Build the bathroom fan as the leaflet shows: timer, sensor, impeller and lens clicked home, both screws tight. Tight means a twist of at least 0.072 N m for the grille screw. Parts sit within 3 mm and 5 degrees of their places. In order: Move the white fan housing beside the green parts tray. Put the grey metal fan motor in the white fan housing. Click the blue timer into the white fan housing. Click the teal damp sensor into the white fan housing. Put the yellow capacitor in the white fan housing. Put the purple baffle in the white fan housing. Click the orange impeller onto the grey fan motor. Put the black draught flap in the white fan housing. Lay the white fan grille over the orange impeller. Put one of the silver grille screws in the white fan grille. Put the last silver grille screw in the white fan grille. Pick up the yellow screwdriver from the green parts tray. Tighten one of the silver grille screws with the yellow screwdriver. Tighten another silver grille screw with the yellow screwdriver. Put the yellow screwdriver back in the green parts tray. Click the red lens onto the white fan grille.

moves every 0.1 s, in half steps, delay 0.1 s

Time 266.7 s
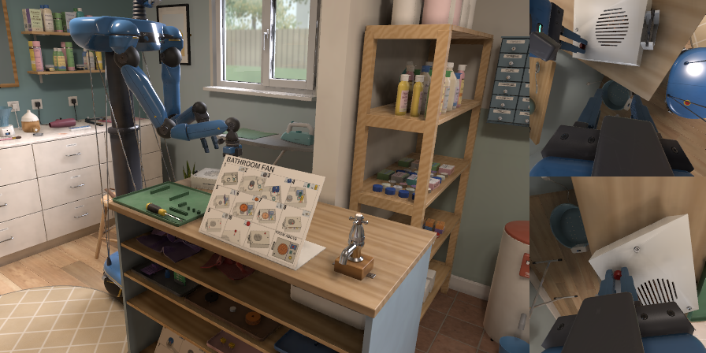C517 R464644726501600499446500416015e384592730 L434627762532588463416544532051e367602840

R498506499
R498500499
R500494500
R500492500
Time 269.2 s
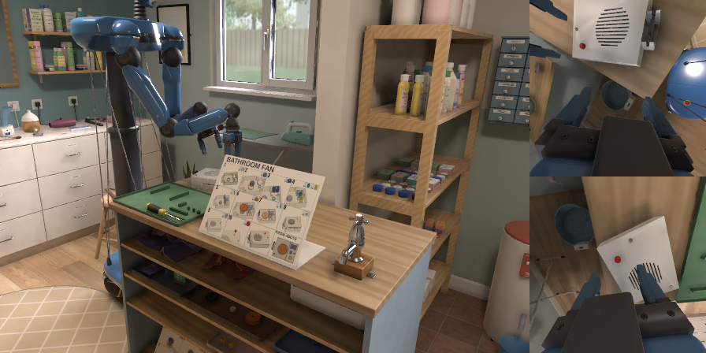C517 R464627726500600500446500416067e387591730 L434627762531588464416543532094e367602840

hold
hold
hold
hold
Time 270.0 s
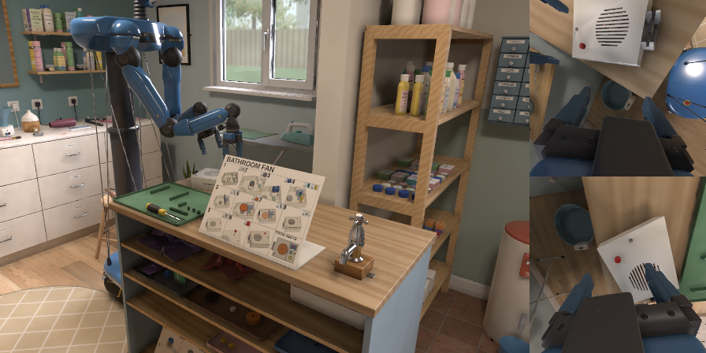C517 R464627726500600500446500416094e387591730 L434627762531588464416543532094e367602840

hold
hold
hold
hold
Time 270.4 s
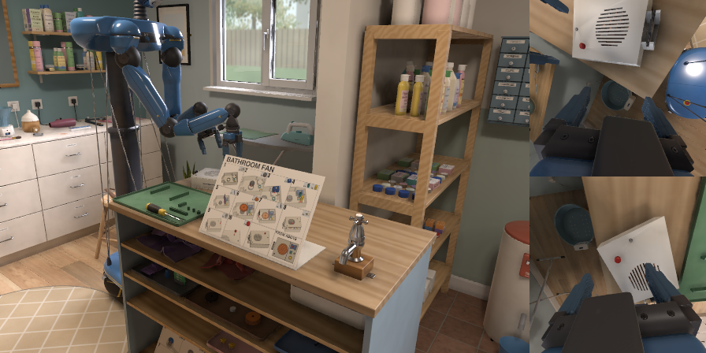C517 R464627726500600500446500416094e387591730 L434627762531588464416543532094e367602840

done
